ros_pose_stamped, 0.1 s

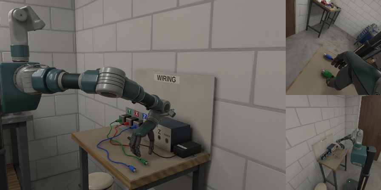R 397 -464 50, -9 -13 -99, -99 13 7, 44, tips 15 17 124, 21 76 125, 4 76 125, -12 76 121, -28 79 109. Base. Camera -240 -1167 459, 66 74 -16, 75 -66 1
pose: {position: {x: 0.3969, y: -0.4637, z: 0.0497}, orientation: {x: 0.658, y: -0.749, z: 0.022, w: 0.077}}
gripper: {position: 0.0437}
thumb: {thumb_x: 0.0152, thumb_y: 0.0174, thumb_z: 0.1242}
index: {index_x: 0.0208, index_y: 0.0761, index_z: 0.1255}
middle: {middle_x: 0.0040, middle_y: 0.0762, middle_z: 0.1252}
ring: {ring_x: -0.0121, ring_y: 0.0765, ring_z: 0.1213}
little: {little_x: -0.0279, little_y: 0.0785, little_z: 0.1090}
base: {forward: 0.0000, left: 0.0000, turn_left: 0.000}

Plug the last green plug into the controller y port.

pose: {position: {x: 0.3967, y: -0.4629, z: 0.0394}, orientation: {x: 0.658, y: -0.748, z: 0.022, w: 0.077}}
gripper: {position: 0.0379}
thumb: {thumb_x: 0.0152, thumb_y: 0.0214, thumb_z: 0.1242}
index: {index_x: 0.0207, index_y: 0.0721, index_z: 0.1255}
middle: {middle_x: 0.0040, middle_y: 0.0722, middle_z: 0.1252}
ring: {ring_x: -0.0121, ring_y: 0.0730, ring_z: 0.1213}
little: {little_x: -0.0279, little_y: 0.0735, little_z: 0.1090}
base: {forward: -0.0002, left: 0.0001, turn_left: 0.000}
